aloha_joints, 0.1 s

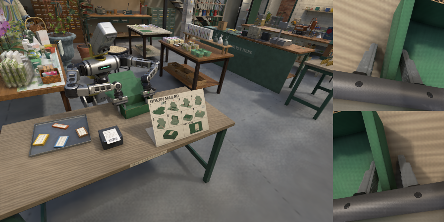R joints 86 29 -92 106 -113 87 87, 465 -83 21, 32 -6 -95, -15 -99 1, 33. L joints 86 43 -91 104 -110 76 55, 503 159 22, 33 -4 -94, -15 -99 -1, 40. Torso joints 297. Base. Camera 1441 -653 806, -56 61 -56, 70 71 7
[1.499, 0.748, -1.591, 1.811, -1.916, 1.320, 0.960, 0.36, 1.498, 0.500, -1.598, 1.849, -1.977, 1.518, 1.519, 0.30, 0.297, 0.000, 0.000, 0.000]

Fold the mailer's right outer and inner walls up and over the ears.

[1.475, 0.738, -1.630, 1.825, -2.019, 1.296, 1.004, 0.42, 1.485, 0.478, -1.651, 1.854, -2.062, 1.523, 1.556, 0.40, 0.294, 0.000, 0.000, 0.000]
